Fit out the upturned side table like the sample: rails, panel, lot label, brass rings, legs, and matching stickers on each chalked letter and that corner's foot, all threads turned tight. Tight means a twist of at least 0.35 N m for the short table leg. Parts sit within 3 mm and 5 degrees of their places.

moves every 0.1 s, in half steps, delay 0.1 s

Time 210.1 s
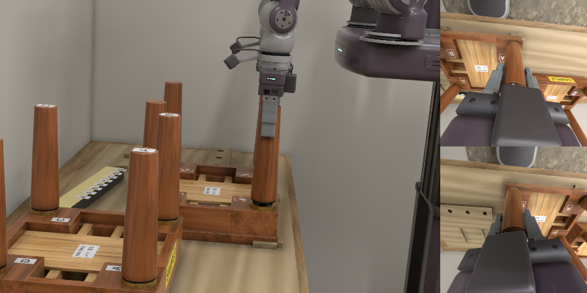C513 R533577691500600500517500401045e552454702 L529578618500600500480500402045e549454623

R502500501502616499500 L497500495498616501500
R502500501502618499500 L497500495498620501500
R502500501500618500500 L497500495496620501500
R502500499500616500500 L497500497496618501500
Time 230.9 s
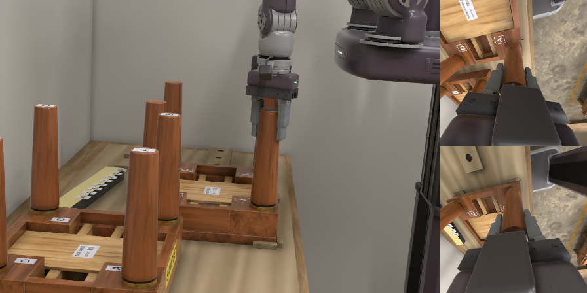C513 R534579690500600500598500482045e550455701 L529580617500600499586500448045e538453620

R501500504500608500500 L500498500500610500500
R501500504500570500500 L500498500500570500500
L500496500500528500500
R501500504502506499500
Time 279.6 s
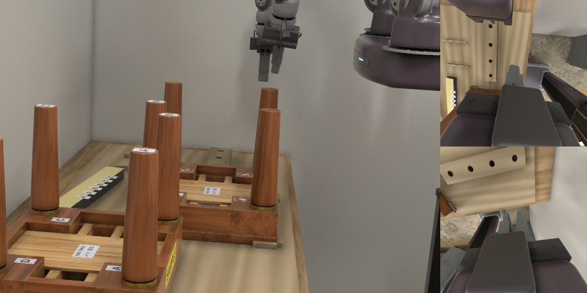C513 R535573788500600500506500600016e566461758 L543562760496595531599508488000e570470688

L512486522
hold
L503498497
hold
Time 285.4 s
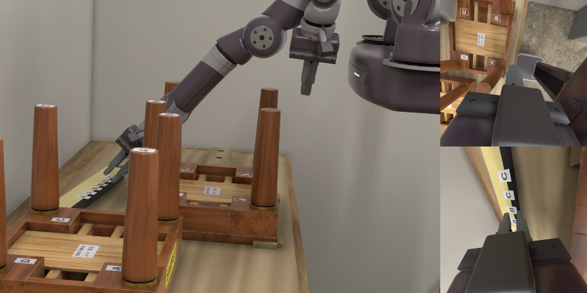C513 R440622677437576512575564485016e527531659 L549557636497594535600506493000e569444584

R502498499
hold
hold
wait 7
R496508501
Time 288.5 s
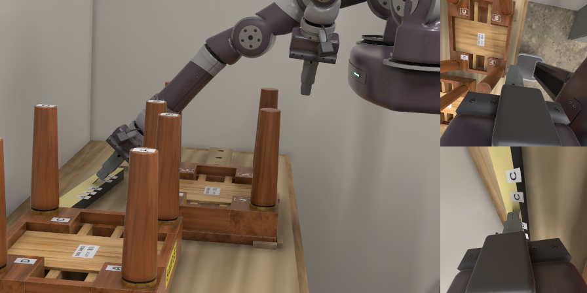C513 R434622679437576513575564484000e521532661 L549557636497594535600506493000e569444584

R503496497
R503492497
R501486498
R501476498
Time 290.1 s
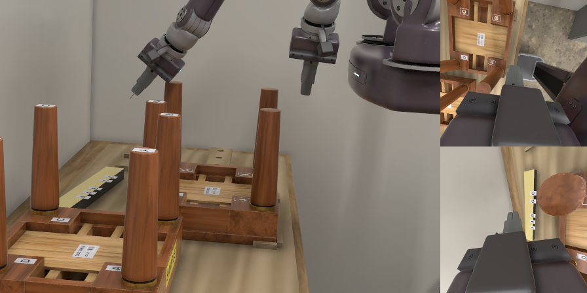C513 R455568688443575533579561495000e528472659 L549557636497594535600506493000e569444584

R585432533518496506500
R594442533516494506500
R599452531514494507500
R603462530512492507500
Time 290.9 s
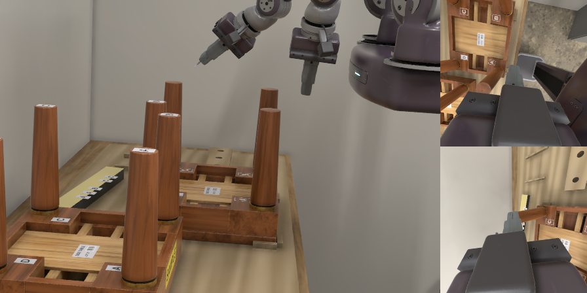C513 R494551700431562538571569514000e560454662 L549557636497594535600506493000e568444584

R608512494490488511500 L493498520502500499500
R608518486485488514500 L481496561503502497500
R603522477480488518500 L472496590505504495500
R599526469477488521500e535526615 L468496604505502495500e482514534
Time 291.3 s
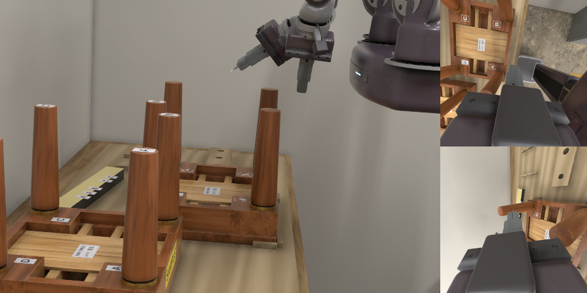C513 R517553698423558527563577514000e572453668 L547557644498593536600505492000e566445588

R588524464473488524500 L466496606503502497500
R573520462472490526500 L468496604
R555514467475492523500 L469496601502500499500
R535508476480494520500 L470494599504500501500
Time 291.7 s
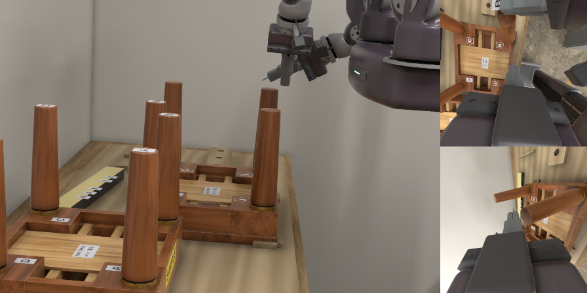C513 R534559692413548510549587503000e583461688 L540557666501593536600502491000e561452600

R517506485489496511500 L470494599503500503500
R500506492495498505500 L469494601501498504500
R491506496 L472496590499496504500
R491506498 L477502568497496505500
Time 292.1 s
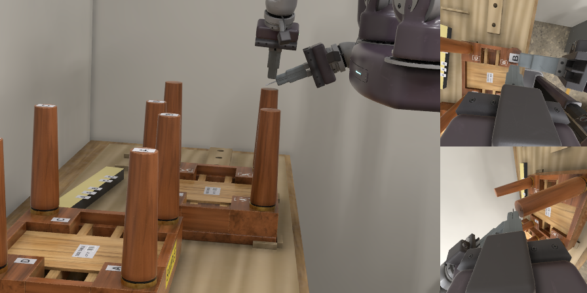C513 R537560690409542505542591498000e590467695 L534556687499593536600504492000e558463611

R496504499 L486506541497496505500
L496508516
R501498496 L502506501
L503504495502500501500
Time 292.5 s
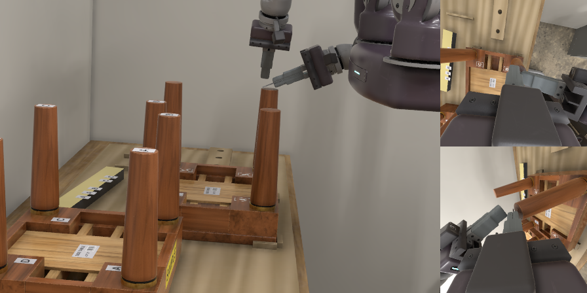C513 R536561690410542505542591498000e589469695 L531558694496594533600506494000e557472617

L501504496
hold
hold
hold
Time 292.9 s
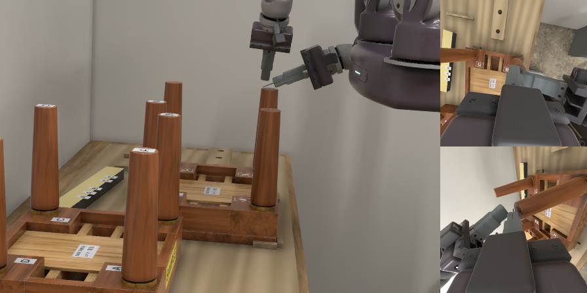C513 R536561690410542505542591498000e589469695 L531559694496594534600507494000e558472617

L501498498
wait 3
R499498498
R498498499
hold
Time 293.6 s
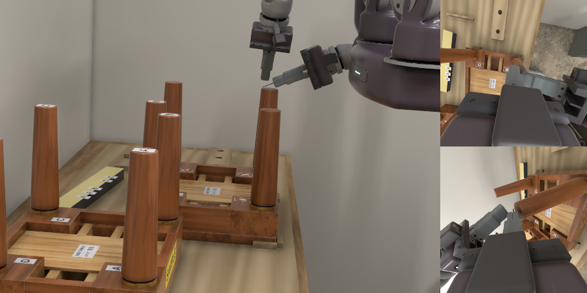C513 R536561690410542505542591498000e589469695 L531559694496594534600507494000e558472617

hold
hold
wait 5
R502502501 L501508498
R505504503 L499514498
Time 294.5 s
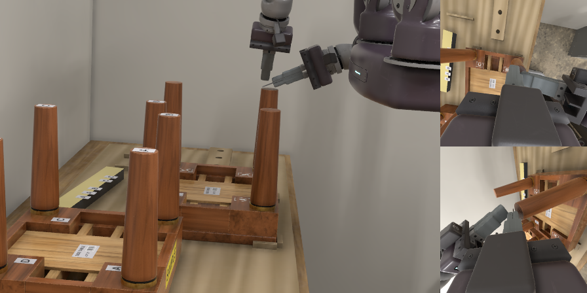C513 R535561690410542505542591498000e588469695 L531559694496594534600507494000e558472617

R505504503 L499516498
L501512498
R501500498 L501512498
R501500496500500500510 L501510496
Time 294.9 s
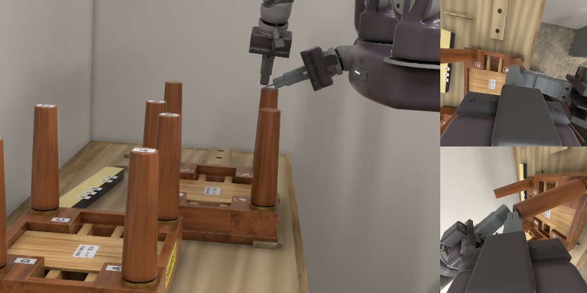C513 R536562691409542505542591498000e589470696 L531562694496594534600507494000e557474618

R501500496498500501507 L501510496
hold
R501502498
hold
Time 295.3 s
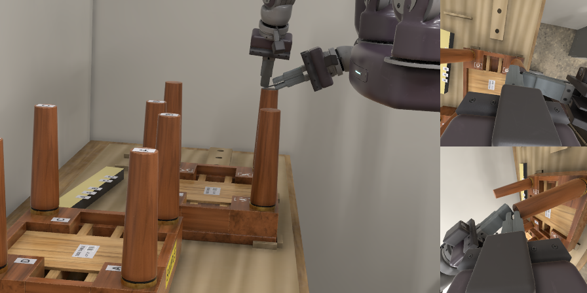C513 R536562691409542505542591497004e589470696 L531563694496594535600507494000e557475618

hold
hold
R506498498 L499508496
R510498497
R514498496
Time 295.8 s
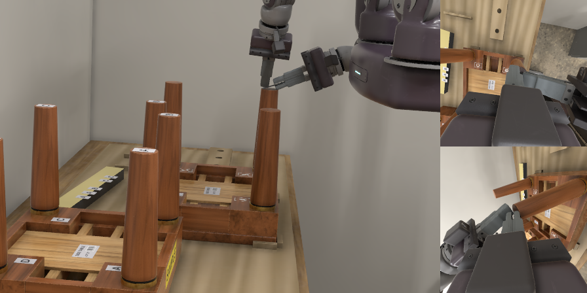C513 R537562691409542505542591497004e589470696 L531563694496594535600506494000e557475618

R516496498 L499510496
R518492497 L499506498
R517492495 L499508498
R512494497
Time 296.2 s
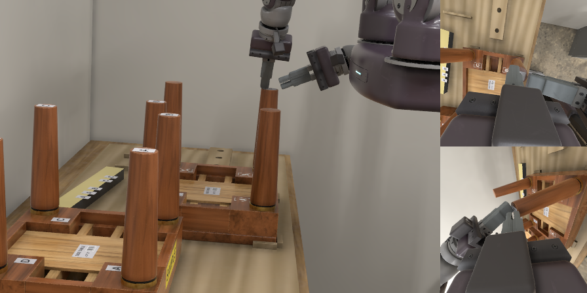C513 R540561690409542505542591497004e593469696 L531564694496594534600507494000e557475618

hold
L499500498
L499492498
L499482498
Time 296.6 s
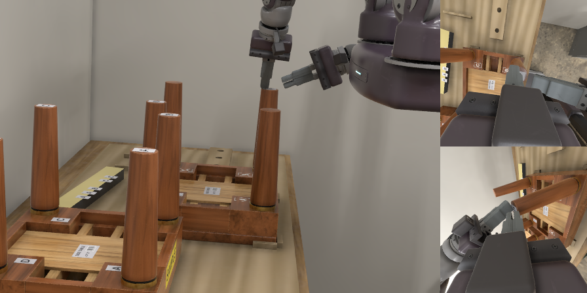C513 R541561691409542505542591497004e595469696 L531564694496594534600507494000e557475618

L497472490
L486476454498498509500
R495494497501500498505 L472488417496496516500
R469478500500502492500 L462500396496494516500
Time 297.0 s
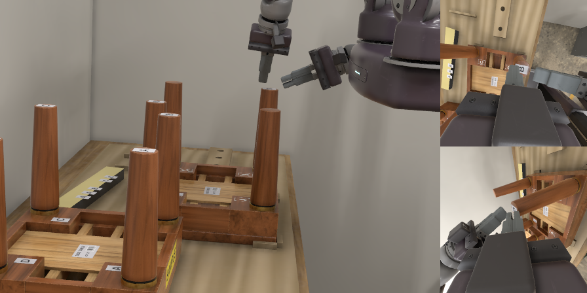C513 R541561691410542505542591497004e595469696 L529560689492594533599510495000e557470616

R436462500497504488500 L457508393497496513500
R409474491497506488500 L455516394497496511500
R394496483499506490503 L455520394497496511500
R391512479502506491500 L460522395497498511500
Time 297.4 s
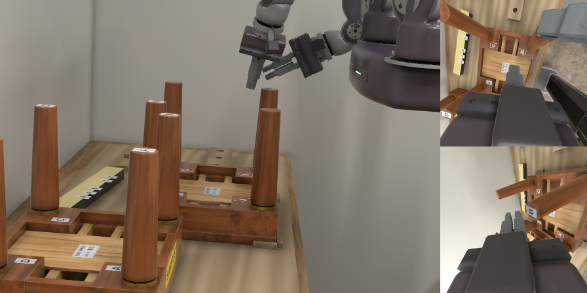C513 R527556690413549507549587494011e580460689 L520562668482593532598520498000e555460607

R395520478502506493500 L464520396496498509500
R398528475502508493500 L470522394498498507500
R402534472504508493503 L476524393498498507500
R401538470504506493500 L481526391
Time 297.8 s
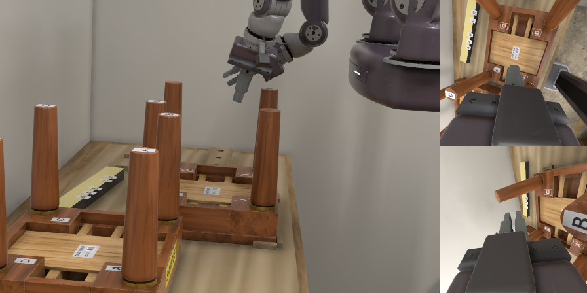C513 R504561686416554511553584493014e558461678 L513567647476592530597525499000e551456598

R403542470502506491500 L487526390497500503500
R405548471502508491500 L498528391
R408552473502508493500 L511532394497502497500
R410556472504506493500 L527538400498502494500
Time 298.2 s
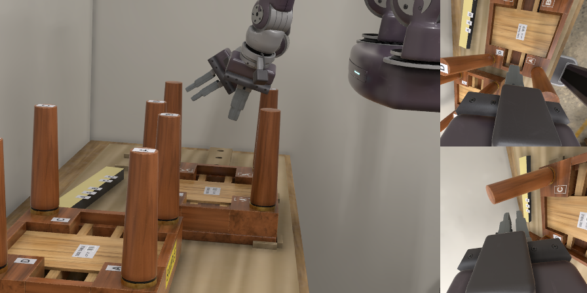C513 R483571680420558516558581492014e542468668 L511573624475592529596527498000e546455590

R412558472502506493500 L541544406498502492500
R416564473502508493500 L555552419497502490500
R421568474502508493500 L565560433498502486500
R423574475502506493500 L571568454500504485500e460558506
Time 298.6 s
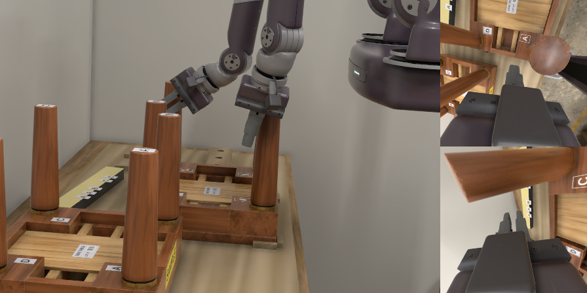C513 R464584675424562521561579490014e530481660 L520583606481594529598521496000e540459584

R425578476502506493500 L572576475500504485500
R432584479500506494500 L567584497500504485500
R439588479500506494500 L559584513503502487500
R447594481500506494500 L546570519504502491500
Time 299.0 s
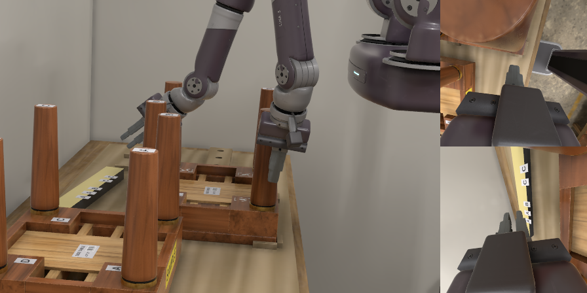C513 R448601670428565525564576488014e521498653 L533600603492595529599510494000e533473588

R456594483 L531548517
R472580487499502498500 L515524509501500498500
R485558491499502498500
R495534495 L502498499
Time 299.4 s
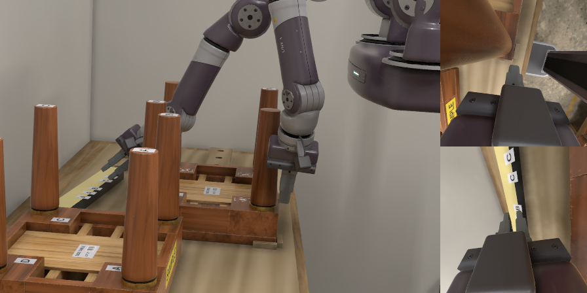C513 R439618667431567527566574486014e518520650 L539609605496595531600507494000e533486594

R499518498
R502508499
R502504501
R502502501
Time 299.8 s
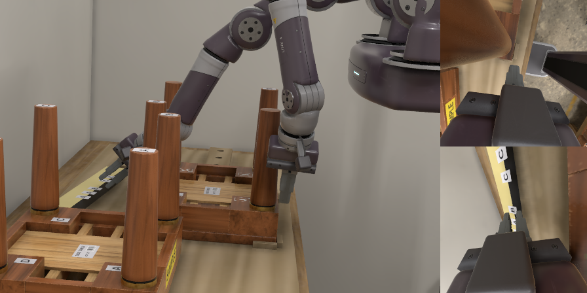C513 R439622667431567527566573486014e519527649 L539609605496595531600507494000e533485594

R502500499
hold
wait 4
R504498501 L502500501
hold
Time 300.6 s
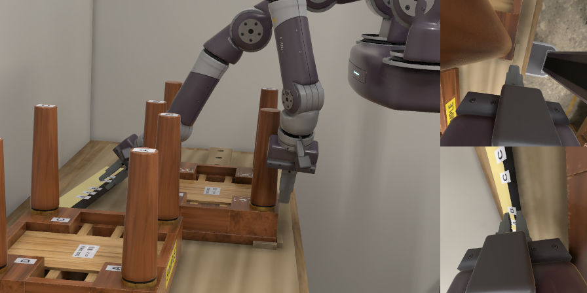C513 R439623667431567527566573486014e519528649 L539609605496595531600507494000e533485594

L502498499
hold
hold
hold
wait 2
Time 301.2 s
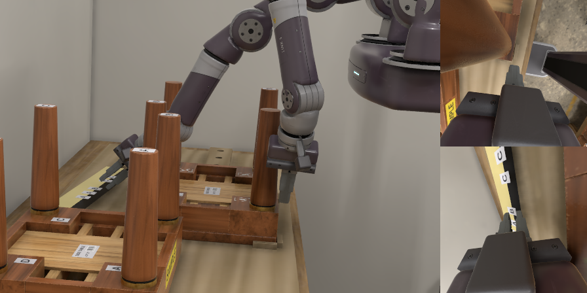C513 R439623667431567527566573486014e519528649 L539609606496595531600507494000e533485594

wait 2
R493506498
R485514498
R484518500
R486516502
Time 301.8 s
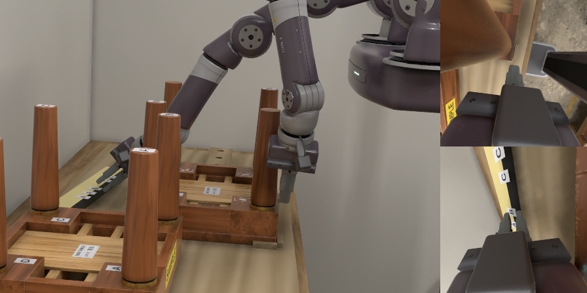C513 R437625667431567527567573486014e519531649 L539609606496595531600507494000e533485594

R490510501
R494504500
R498498499
R498492501
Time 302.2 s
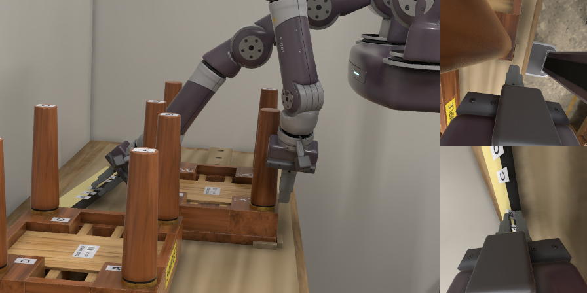C513 R434627668431567527566573486014e520536649 L539609606496595531600507494000e533485594

R496482501
R496476501500502500500
R496478501
R498484499
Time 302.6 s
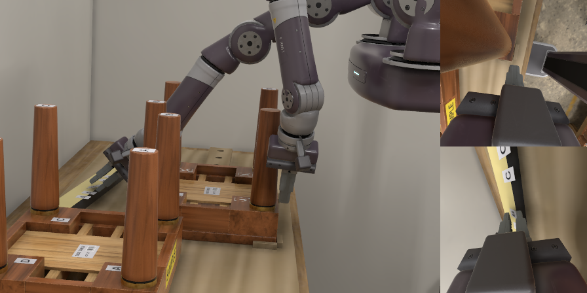C513 R433624668431567528566573486014e519534650 L539609606496595531600507494000e533485594

hold
R502494499
hold
R502496499500500500486
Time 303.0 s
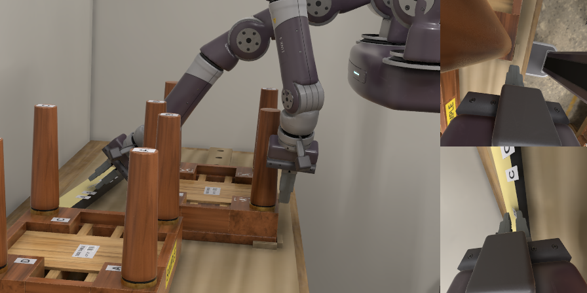C513 R432623668432567528566573486014e518532650 L539609606496595531600507494000e533485594

hold
hold
hold
R504494499
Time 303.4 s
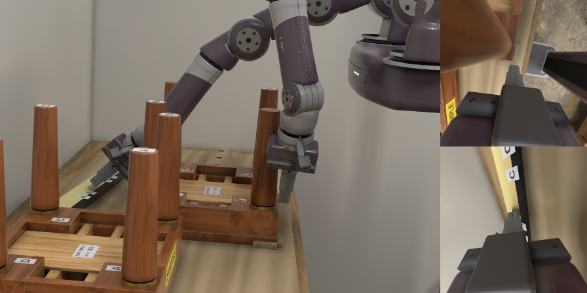C513 R432623668432568528567573485000e518532650 L539609606496595531600507494000e533485594

R504490499
R504484499
R504478499
R521464501504498501500
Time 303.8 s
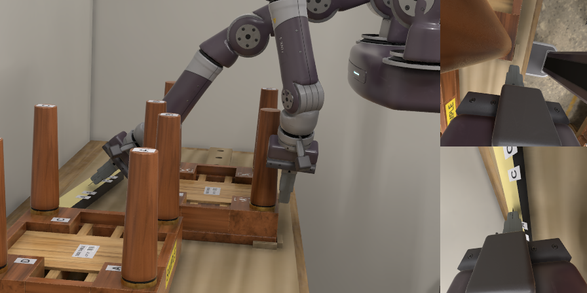C513 R432621668432568528566573486000e518530650 L539609606496595531600507494000e533485594

R555450504509498504500
R585448502510496508500 L479496491499500502500
R599456500508494508500 L442490476495498505500
R605468497504494507500 L410488474491496506500
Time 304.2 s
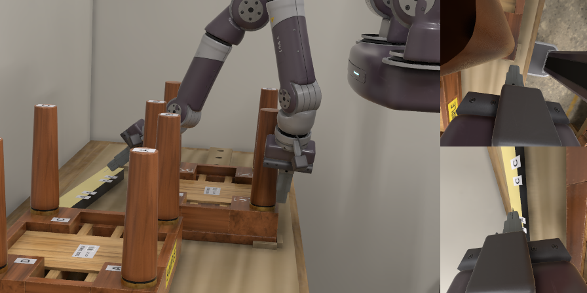C513 R445612669428563529564576491000e518517650 L535609605495595530600507493000e533485593

R604476493502494508500 L396492484489496507500
R603482491502492508500 L394498507487494507500
R604486493500492508500 L401504531486494508500
R608488494500492506500 L413508554488494509500
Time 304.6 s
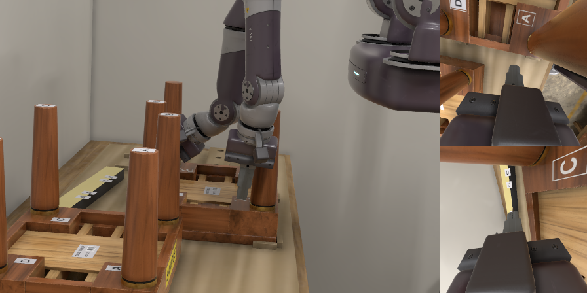C513 R466608667424559526560580496000e524506651 L514608603490597523599511496000e526482586

R608492494500490506500 L428510571490494509500
R608494492498488507500 L444512585492494508500
R606496495498488507500 L461514595493496506500
R608500500498488507500 L482512602497498505500
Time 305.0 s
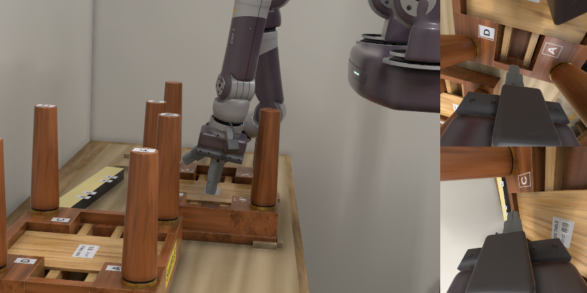C513 R488606666420556519557582499000e529505655 L500611619484598515599517499000e527487595

R605504507498490507500 L499510606501498504500
R605508513498490507500 L512506607503500503500
R605512520498490509500 L526500605507502502500
R599514531497496511500 L536494604508502500500
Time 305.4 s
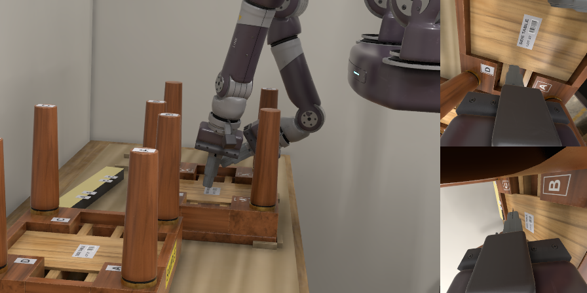C513 R509607668416553512554584501000e538510667 L500613640482597515598519500000e532494607

R589516547498504515500 L544490602510502499500
R566514547500512515500 L547486599512504497500
R536508534501514510500 L549484597513506494500
R510506516500512506500 L548482595513506493500
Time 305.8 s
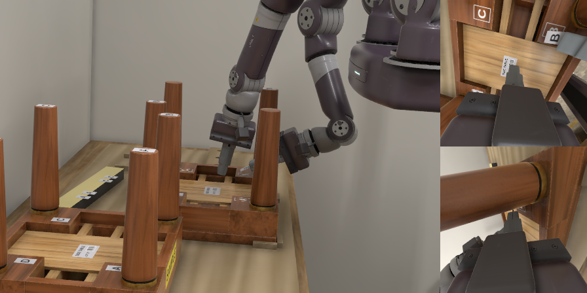C513 R525611678412545515545589498000e561521690 L509611662483596521599517499000e540497616

R493506506 L548482595514506490500
R490506501 L541490584511508489500
R492504500 L532502566509508487500
R498504499 L519510540505506488500
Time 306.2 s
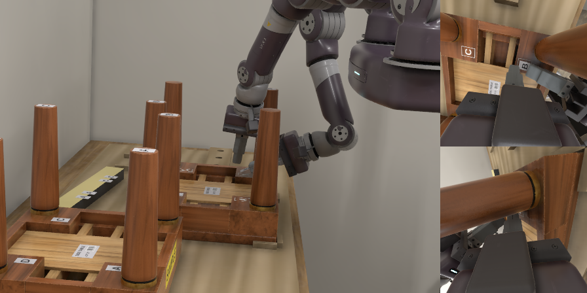C513 R524612679412543518544590497000e562524690 L518608680491595529599510495000e546502620

L511510518
R499498498 L504508501
L501504498
R501498498 L501504496
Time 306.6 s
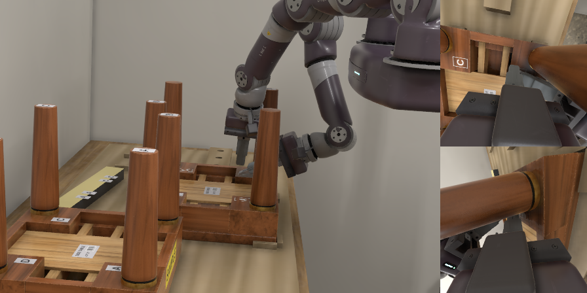C513 R524613680412543518544590497000e561524690 L520611684496595531600506493000e547509621

hold
hold
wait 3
R501498496 L503498495
hold
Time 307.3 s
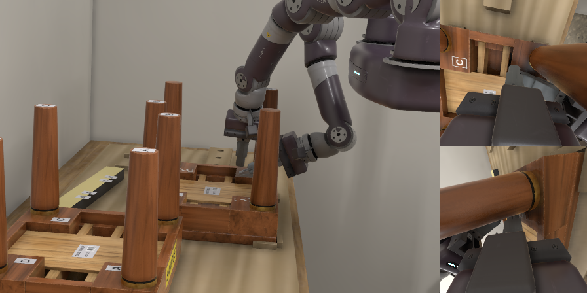C513 R524613679412543518544590497000e561524690 L519611684496595531600506493000e547509621

hold
hold
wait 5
R500500500502502499500 L502506501
R501502502504504499500 L503514503
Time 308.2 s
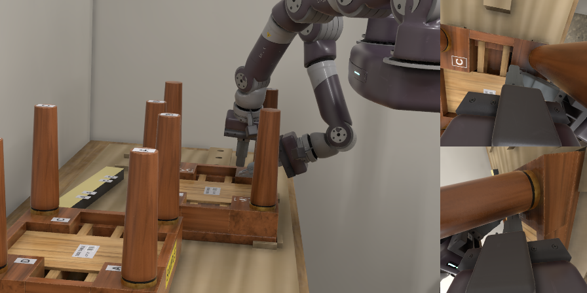C513 R524613679412544519544590497000e561524689 L520611684496595531600506493000e547509621

R500504500 L504514501
L502510499
R501502498 L501510498
R501500498500500500510 L501510498
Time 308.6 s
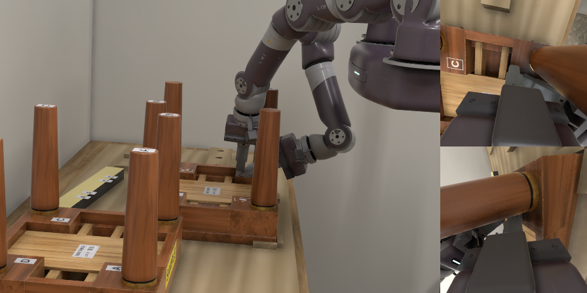C513 R523614680412544521544590497000e559525688 L520615685496595531600506493000e547513621

R501498498500500500507
L501508498
R502500499
hold
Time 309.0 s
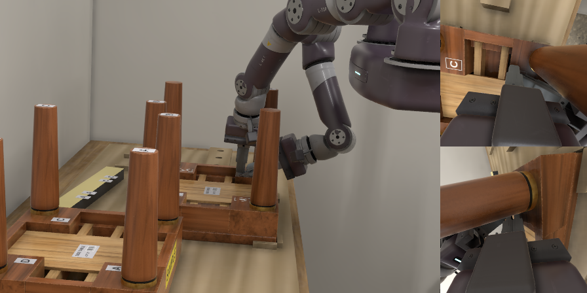C513 R524614680412544521544590497004e559526688 L520615685496595531600506493000e547515620

hold
hold
R506498498
R512498499
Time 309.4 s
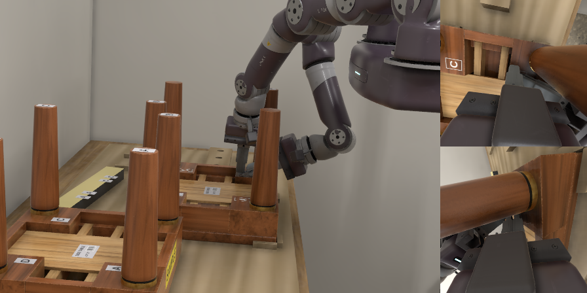C513 R524614680412544520544590497004e560526688 L520615685496595531600506493000e547515620

R518496497 L501508496
R522496496 L501508496
R522494496 L501508498
R520492497 L501506498
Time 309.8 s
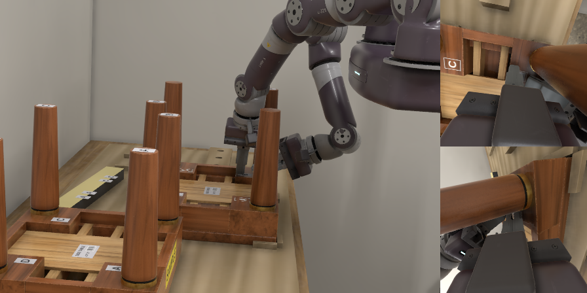C513 R527614680412544521544590497004e564526690 L520616684496595531600506493000e547516620

R512492499
hold
L501500498
L501492498
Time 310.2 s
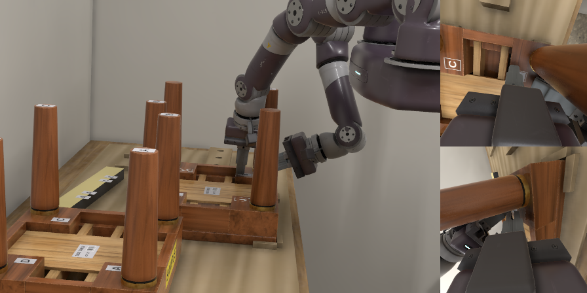C513 R529613679412544521544590497004e568525692 L520616684496595531600506493000e547516620

L501480498
L501468496501500502510
L496462478496510507508
L489460459489524513500
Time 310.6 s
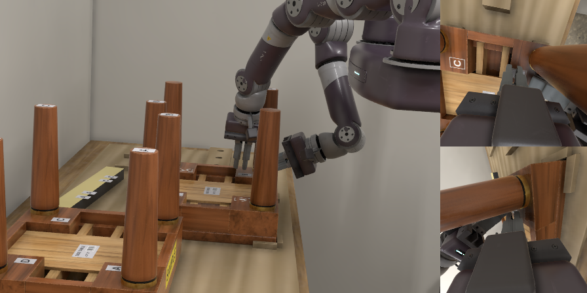C513 R529613680412544521544590497004e568525692 L520612684495595531599507493010e547511621

L481458435485530514505
L472458418483530513510
L468460405480530511500
R494496493500498500505 L467462399480530511505
